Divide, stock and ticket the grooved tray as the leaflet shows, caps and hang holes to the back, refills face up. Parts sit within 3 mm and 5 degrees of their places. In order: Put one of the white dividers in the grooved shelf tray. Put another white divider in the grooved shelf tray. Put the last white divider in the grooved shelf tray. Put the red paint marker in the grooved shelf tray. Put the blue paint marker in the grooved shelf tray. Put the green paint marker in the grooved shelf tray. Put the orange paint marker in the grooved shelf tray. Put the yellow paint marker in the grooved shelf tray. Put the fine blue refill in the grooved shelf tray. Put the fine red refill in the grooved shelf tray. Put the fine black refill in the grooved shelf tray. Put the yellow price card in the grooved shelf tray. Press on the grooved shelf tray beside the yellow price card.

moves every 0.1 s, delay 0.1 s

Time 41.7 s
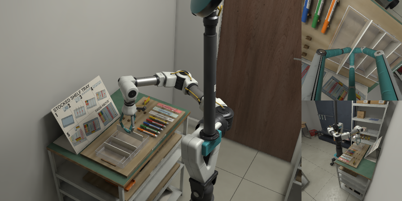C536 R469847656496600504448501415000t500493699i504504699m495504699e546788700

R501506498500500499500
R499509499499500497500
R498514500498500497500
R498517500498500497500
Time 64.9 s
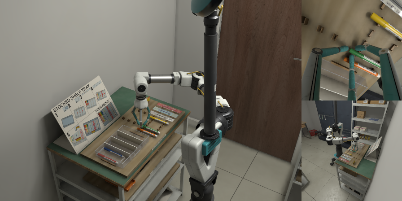C536 R485862688500600500585500447022t500483700i515509700m485509700e572796709

hold
hold
Rt500503500i497498500m503498500
Rt500505500i495497500m505497500
Rt500505500i495497500
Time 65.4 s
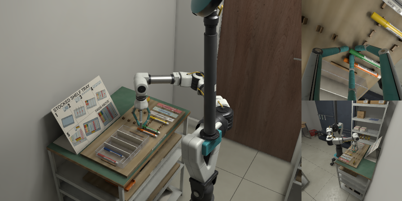C536 R485862688500600500585500447016t500486700i513507700m488507700e572796709

Rt500505500i494497500m501500500
Rt500501500i497499499m503499499
Rt500505498i492496497m509495497
R500498499
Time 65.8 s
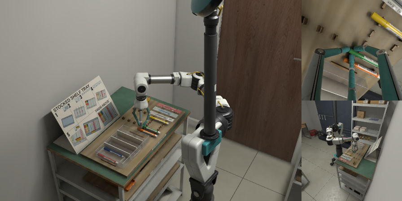C536 R485862688500600500585500447012t500488699i511506700m489506700e572796709

R500491498i492496497m508496497e500494500
R498483497
R493471491501500501500
R486465483m508496497
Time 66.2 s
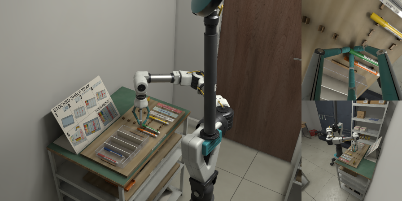C536 R485857687499600500585501447012t500489699i511506700m489506700e571793709

R473465469503500503500i491496497
R462470457504501505500
R454477447505500507500
R450480443504500507500i491496496
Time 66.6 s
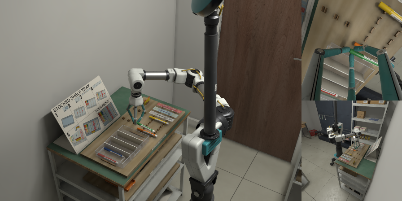C536 R471846673493600505584508447012t500489699i511506700m489506700e558788705

R449482442504500507500t500505498m509496496
R449482442504500508500
R449482442505500508500i490496497
R450482442505500508500
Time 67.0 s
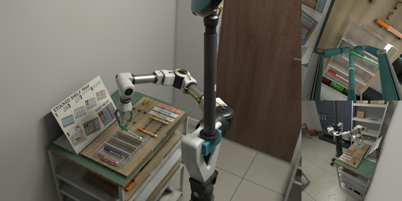C536 R455841656486599509583517447011t500489699i511506700m489506699e539784695

R450482443505500508500e452482462
R452486445504500508500i490495496m510495497
R462495457503500506500
R475506470502500504500i489495496
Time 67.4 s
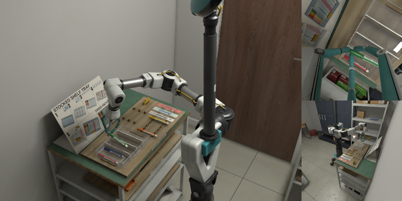C536 R436837636478596515581527448011t500489699i511506700m489506700e522778682

R487512485m511495496
R495512493501500502500
hold
hold
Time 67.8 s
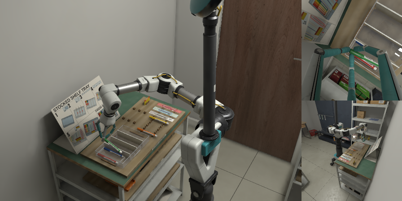C536 R434840634476596516581529448011t500489699i511506700m489506700e520780679

hold
hold
R500507499499499499500
R500514499
R500520499499499498500
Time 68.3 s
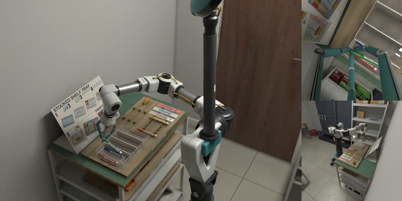C536 R434842634476596515581528449011t500489699i511506700m489506700e520781679

R500520499
R500518499
R500516498
R500513499
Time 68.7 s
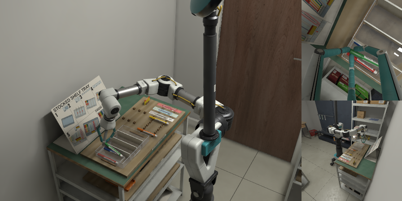C536 R434849634478596514582527449011t500489699i511506700m489506700e519785679

R500510498
R500506499m511496496
hold
hold
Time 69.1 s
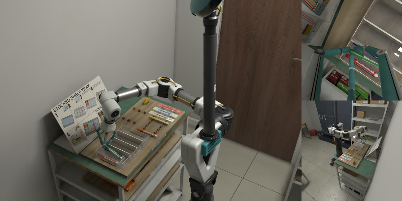C536 R434852634477596514582527449011t500489699i511506700m489506700e519787679

hold
Rt500503499i492497497m508497497
Rt500501500i497499499m503499499
Rt500499500i501500500m499500500
Rt500499500i501501500m499501500
Rt500498500i501501500m499501500
Rt500497500i502501500m498501500
Ri502501500m498501500
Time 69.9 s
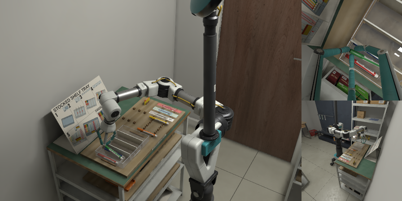C536 R434852634477596514582527449016t500487699i513507700m487507700e519787679

Rt500498500i502501500m498501500
Rt500498501
hold
Rt500499500
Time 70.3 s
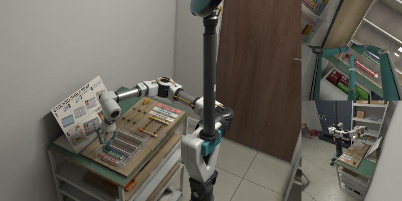C536 R434852634477596514582527449022t500483699i515508700m485508700e519787679

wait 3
R502494500
R505489503499500499500
R516487514498500498500
R527491527497500496500
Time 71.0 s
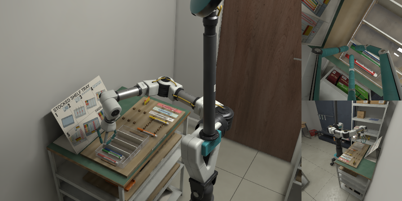C536 R436850636478597513582525449022t500483699i515508700m485508700e521786681

R539496540496500495500
R547499548494500494500
R551500552494500494500
R552500553494500493500
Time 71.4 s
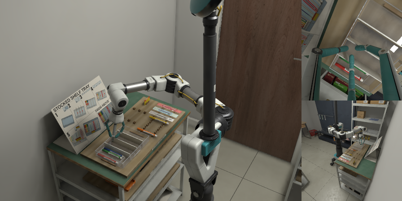C536 R451849651484598508583517448022t500483699i515508700m485508700e536788694

R552500552494500493500
R551501552494500493500
R551502552494500493500
R549503549494500493500
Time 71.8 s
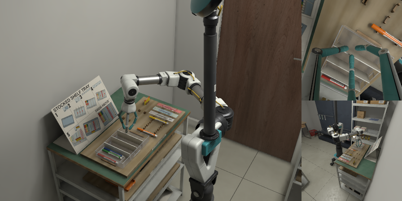C536 R472850672493600499584506447022t500483699i515508700m485508700e556790704

R539508538496500494500
R526514526497500496500
R513517512
R505514505
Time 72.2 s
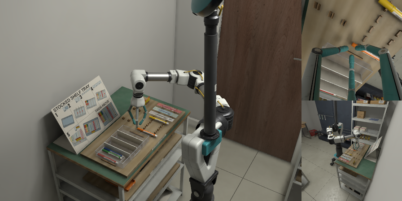C536 R481855681497600495585500447022t500483699i515508700m485508700e567793708

R502508500
hold
R500500498
hold
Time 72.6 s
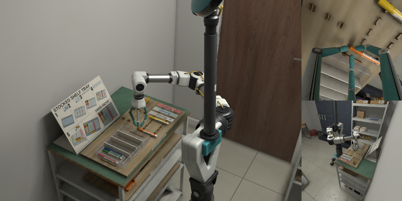C536 R481857681497600495585500447022t500483699i515508700m485508700e568794708

hold
R500504499
R500510499
R500514499
R500513499
